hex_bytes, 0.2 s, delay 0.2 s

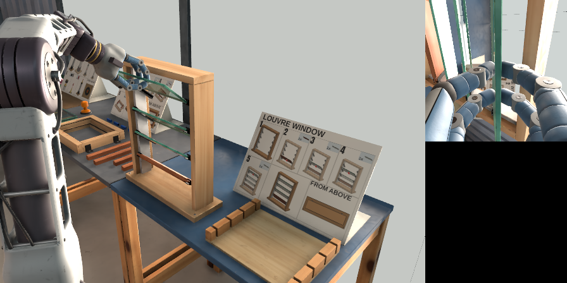R -208 255 991, 57 59 58, 40 -81 43, 0, tips 19 -6 146, 18 9 147, -18 8 146, -18 -7 146. Camera 676, 0 41 91, 100 0 0

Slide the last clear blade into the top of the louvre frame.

7FE7FB804800800800FFE800800800800800800800800800800800800
